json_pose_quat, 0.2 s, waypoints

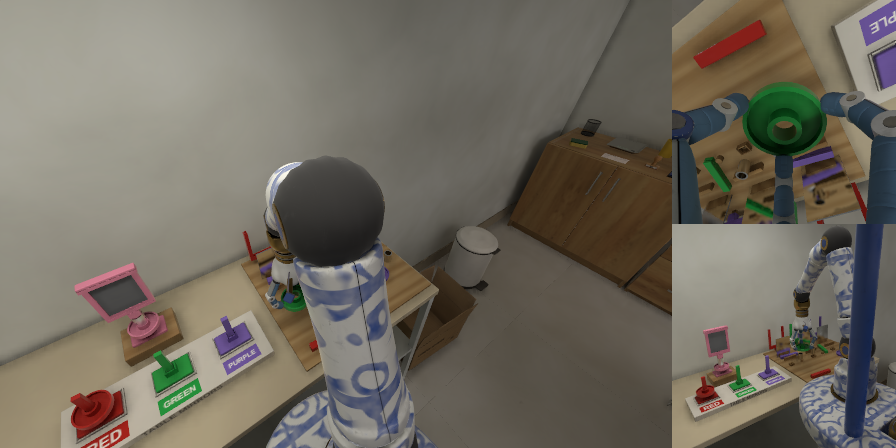R 425 -74 1011, 0 -1 -100, 87 49 0, 67, tips 0 -41 146, 37 21 146, -36 21 146. Base. Camera 9 101 1618, 62 -45 -65, -59 -81 0
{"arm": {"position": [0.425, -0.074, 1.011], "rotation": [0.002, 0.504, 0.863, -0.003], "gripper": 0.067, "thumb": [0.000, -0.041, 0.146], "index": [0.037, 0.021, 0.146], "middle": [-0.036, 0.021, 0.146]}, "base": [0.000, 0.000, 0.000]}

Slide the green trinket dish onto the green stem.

{"arm": {"position": [0.451, 0.031, 1.031], "rotation": [0.003, 0.504, 0.864, -0.001], "gripper": 0.053, "thumb": [0.000, -0.034, 0.145], "index": [0.028, 0.016, 0.145], "middle": [-0.026, 0.015, 0.144]}, "base": [0.000, 0.000, -0.001]}
